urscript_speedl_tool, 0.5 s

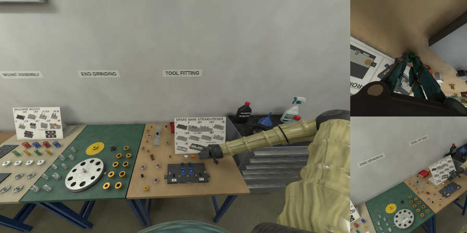R 210 789 574, -24 84 49, -90 0 -43, 15. Base. Head -17 36. Camera 1701, 0 58 81, 100 0 0

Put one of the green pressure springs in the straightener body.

speedl(in_tool([-0.038, 0.013, -0.066, 0.21, 0.01, 0.35]), a=5)
rq_move(238)
set_base([0.000, 0.000, 0.000])
set_head([0.00, 0.00])
